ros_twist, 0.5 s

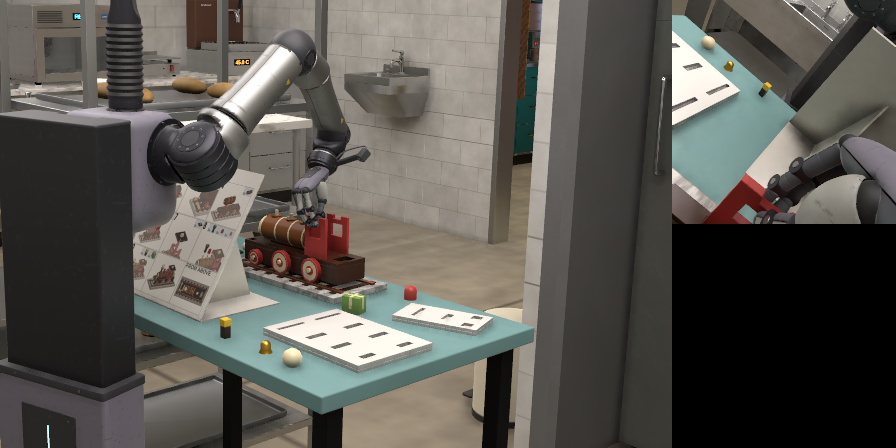R 405 -188 147, -8 -22 -97, -97 26 2, 2, tips 13 31 105, 20 45 106, 6 46 105, -9 36 47. Base. Camera -1357 -1274 615, 84 49 -22, 51 -86 2

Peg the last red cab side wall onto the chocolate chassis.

twist: {linear: {x: -0.001, y: -0.001, z: -0.013}, angular: {x: 0.00, y: 0.00, z: 0.00}}
gripper: {position: 0.000}
thumb: {thumb_x: -0.002, thumb_y: -0.022, thumb_z: 0.008}
index: {index_x: 0.004, index_y: 0.012, index_z: 0.005}
middle: {middle_x: 0.001, middle_y: 0.012, middle_z: 0.005}
ring: {ring_x: 0.000, ring_y: 0.000, ring_z: 0.000}
cmd_vel: {linear: {x: 0.000, y: 0.000}, angular: {z: 0.000}}
